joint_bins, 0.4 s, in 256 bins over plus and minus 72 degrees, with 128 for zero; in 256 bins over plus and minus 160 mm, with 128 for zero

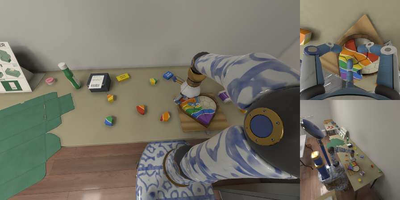R joints -17 -9 -27 127 -5 59 65, 350 -64 41, 2 -1 -100, 30 -95 2, 42, tips 0 -29 133, 25 14 133, -25 14 133. Torso joints 242. Base. Camera 13 147 535, 59 -4 -81, -6 -100 0

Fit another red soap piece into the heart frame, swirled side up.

129 131 127 109 130 147 124 85 128 128 128 129 128 128 128 128 128 128 128 128 128
